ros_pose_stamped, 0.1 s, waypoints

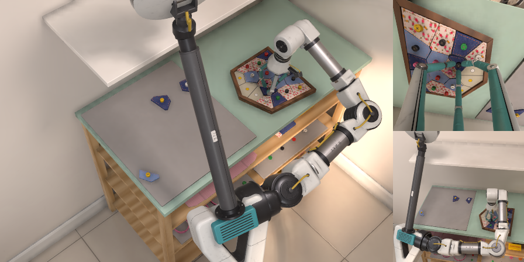R 613 -434 38, 17 1 -99, 9 100 3, 18, tips 0 -15 199, 13 8 198, -14 8 199. Base. Camera -341 362 1445, 52 -26 -81, -45 -89 0
pose: {position: {x: 0.6129, y: -0.4335, z: 0.0384}, orientation: {x: 0.044, y: 0.995, z: 0.009, w: 0.084}}
gripper: {position: 0.0182}
thumb: {thumb_x: 0.0000, thumb_y: -0.0152, thumb_z: 0.1986}
index: {index_x: 0.0127, index_y: 0.0077, index_z: 0.1983}
middle: {middle_x: -0.0143, middle_y: 0.0083, middle_z: 0.1994}
base: {forward: 0.0000, left: 0.0000, turn_left: 0.000}

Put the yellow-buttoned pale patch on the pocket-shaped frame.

pose: {position: {x: 0.6130, y: -0.4164, z: 0.0547}, orientation: {x: 0.040, y: 0.996, z: 0.009, w: 0.085}}
gripper: {position: 0.0219}
thumb: {thumb_x: 0.0000, thumb_y: -0.0172, thumb_z: 0.1995}
index: {index_x: 0.0146, index_y: 0.0084, index_z: 0.1992}
middle: {middle_x: -0.0141, middle_y: 0.0080, middle_z: 0.1993}
base: {forward: 0.0000, left: -0.0002, turn_left: 0.000}
